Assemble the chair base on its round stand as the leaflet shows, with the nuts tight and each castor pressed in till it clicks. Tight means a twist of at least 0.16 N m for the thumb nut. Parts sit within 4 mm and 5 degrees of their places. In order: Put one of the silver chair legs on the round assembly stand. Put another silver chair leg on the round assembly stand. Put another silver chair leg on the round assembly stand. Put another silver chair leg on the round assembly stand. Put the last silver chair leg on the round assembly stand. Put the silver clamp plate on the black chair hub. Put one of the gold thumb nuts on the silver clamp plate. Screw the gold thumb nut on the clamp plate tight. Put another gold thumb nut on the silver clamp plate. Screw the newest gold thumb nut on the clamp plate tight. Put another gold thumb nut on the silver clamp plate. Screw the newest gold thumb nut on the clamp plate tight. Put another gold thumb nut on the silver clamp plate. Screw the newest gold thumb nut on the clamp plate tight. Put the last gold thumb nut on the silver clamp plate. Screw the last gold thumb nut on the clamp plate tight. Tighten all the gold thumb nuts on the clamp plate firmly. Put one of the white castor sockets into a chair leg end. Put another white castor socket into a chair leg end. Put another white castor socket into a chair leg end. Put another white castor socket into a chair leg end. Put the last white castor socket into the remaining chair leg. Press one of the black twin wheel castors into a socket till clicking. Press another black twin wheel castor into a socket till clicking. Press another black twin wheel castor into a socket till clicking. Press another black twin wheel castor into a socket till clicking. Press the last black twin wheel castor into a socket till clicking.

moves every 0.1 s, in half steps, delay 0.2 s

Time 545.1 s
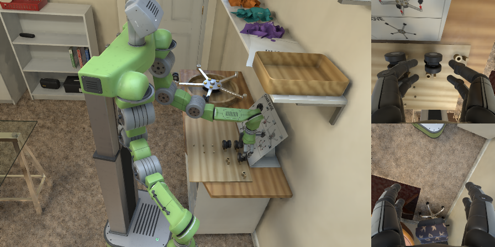C540 R509746350500600500593500536126t518426647i518574647m482574647r482426647e474701416 L602765508501600500504500400061t519539646i518461646m482461647r482539646e526703525

L499516501500500503500
L500534503
L499540504
L497540503
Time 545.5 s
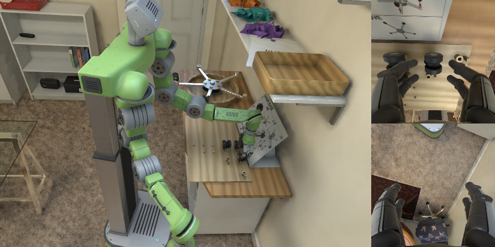C540 R509746350500600500593500536126t518426647i518574647m482574647r482426647e474701416 L602768508499600500504500400061t519539646i518461646m482461647r482539646e527703525

L497534503
L499524501
L499512501
hold
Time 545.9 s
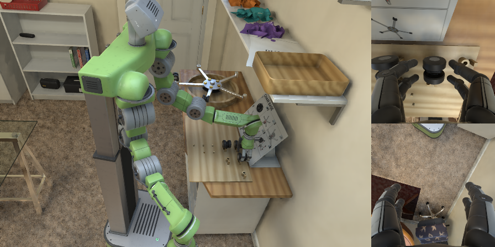C540 R509746350500600500593500536126t518426647i518574647m482574647r482426647e474701416 L602776509499600500504500400061t519539646i518461646m482461647r482539646e528705525

hold
Lt500497500i500503500m500503500r500497500
Lt500492500i500508500m500508500r500492500
Lt500495500i500504500m500504500r500496500
Lt500489498i500517497m500517497r500483497
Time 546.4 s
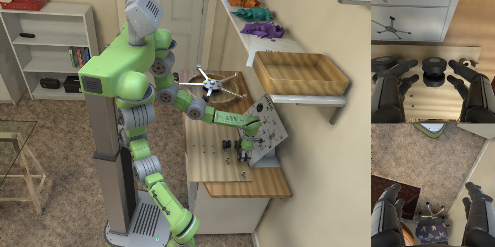C540 R509746350500600500593500536126t518426647i518574647m482574647r482426647e474701416 L602776509499600500504500400053t519534647i518465646m482465647r482535646e527706525

Lt500474492i500537487m500537487r500463487
Lt500461482i500552471m500553471r500447471
Lt500459479i500554467m500553467r500445467
Lt500460480i500553468m500552468r500446468
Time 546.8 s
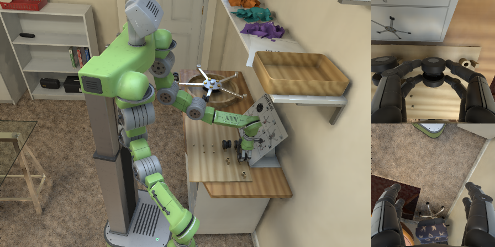C540 R509746350500600500593500536126t518426647i518574647m482574647r482426647e474701416 L602776508499600500504500400042t519529646i518471645m482472646r482530645e527706525

Lt499462482i500552470m500551470r500448470
Lt499463483i500551471m500550471r500449471
L497496503t500464483i500550472m500549472r500450472
L497482503
L499462501t500464484i500549473m500549473r500451473
L499444501
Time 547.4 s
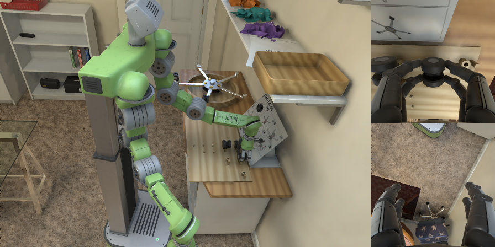C540 R509746350500600500593500536126t518426647i518574647m482574647r482426647e474701416 L602776508499600500504500400042t519529645i518471646m482471646r482530645e527705525

L499432501
L499420501t500465484m500548473
L500414503
L499430501
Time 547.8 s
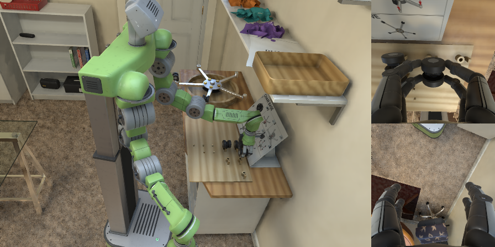C540 R509746350500600500593500536126t518426647i518574647m482574647r482426647e474701416 L602761509500600500504500400042t519529645i518471645m482471646r482529645e527701525

L499450501
L499474501
hold
L499498501
